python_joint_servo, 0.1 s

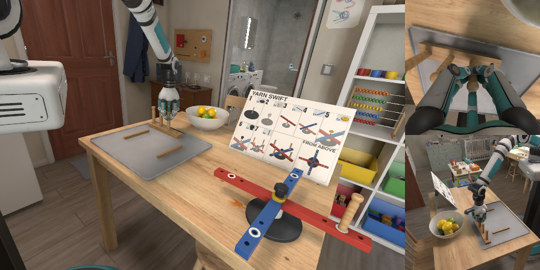R joints -39 61 73 0 46 151, 559 411 848, 0 0 -100, -37 -93 0, 11, tips 0 -13 147, 12 -4 147, 8 12 147, -8 11 147, -13 -4 146. Torso joints 754. Base. Camera 198 -474 1175, 50 77 -40, 85 -51 8
arm.servo_j([-0.687, 1.068, 1.277, 0.003, 0.796, 2.635])
arm.gripper.move(0.011)
arm.move_thumb(0.000, -0.013, 0.147)
arm.move_index(0.012, -0.004, 0.147)
arm.move_middle(0.008, 0.012, 0.147)
arm.move_ring(-0.008, 0.011, 0.147)
arm.move_little(-0.013, -0.004, 0.146)
torso.move(0.754)
base.move(0.000, 0.000, 0.000)

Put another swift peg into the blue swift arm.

arm.servo_j([-0.684, 1.004, 1.308, 0.003, 0.829, 2.632])
arm.gripper.move(0.000)
arm.move_thumb(0.000, 0.003, 0.137)
arm.move_index(-0.011, 0.004, 0.131)
arm.move_middle(-0.006, -0.008, 0.131)
arm.move_ring(0.006, -0.008, 0.131)
arm.move_little(0.007, 0.002, 0.133)
